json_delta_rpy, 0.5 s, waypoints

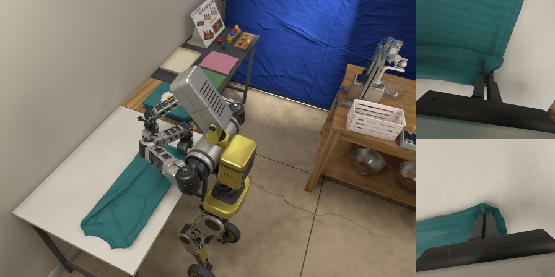R 524 -129 18, 11 1 -99, 7 -100 0, 4. L 300 -152 17, 6 0 -100, 7 -100 1, 7. Base. Camera -325 833 1385, 30 -62 -73, -88 -48 4

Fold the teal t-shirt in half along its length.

{"right": {"position": {"x": -0.5, "y": -0.8, "z": 26.1}, "rotation": {"roll": 0.0, "pitch": -0.3, "yaw": 0.0}, "grip": 0.06}, "left": {"position": {"x": 0.2, "y": 0.7, "z": 24.7}, "rotation": {"roll": 0.2, "pitch": 0.4, "yaw": 0.0}}, "base": {"forward": -0.1, "left": 0.0, "turn_left": 0.0}}
